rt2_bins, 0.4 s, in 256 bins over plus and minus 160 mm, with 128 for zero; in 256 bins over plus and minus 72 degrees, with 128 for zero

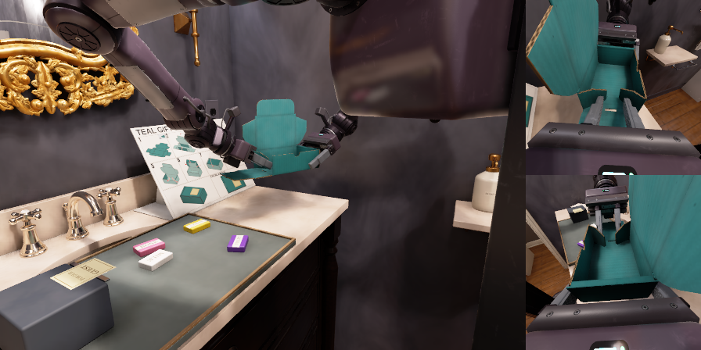R 560 -122 150, -6 87 -50, 100 7 0, 105. L 547 13 162, 6 -86 -50, -100 -7 0, 36. Base. Camera -221 409 344, 86 -44 -24, -46 -89 -3

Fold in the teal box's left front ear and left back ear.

0 128 128 128 128 128 128 24 128 128 128 128 128 128 172 128 128 128
